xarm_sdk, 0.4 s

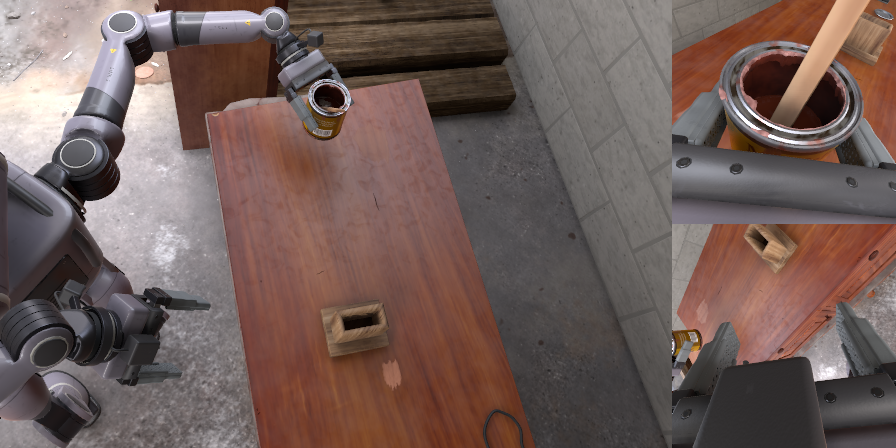R 386 101 1250, 49 48 -73, 17 -87 -46, 94. L 310 656 1072, 90 -27 -35, -29 -96 0, 90. Camera 528 21 2050, -7 40 -91, 83 53 17
right.set_servo_cartesian([385.8, 100.8, 1250.2, -147.7, -30.4, -6.7])
right.set_gripper_position(850)
left.set_servo_cartesian([309.8, 655.9, 1072.1, 179.5, -69.5, -16.2])
left.set_gripper_position(813)

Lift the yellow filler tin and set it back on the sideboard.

right.set_servo_cartesian([385.8, 100.3, 1250.1, -147.8, -30.3, -6.6])
left.set_servo_cartesian([300.9, 688.7, 1017.7, 179.5, -69.5, -13.7])
left.set_gripper_position(722)
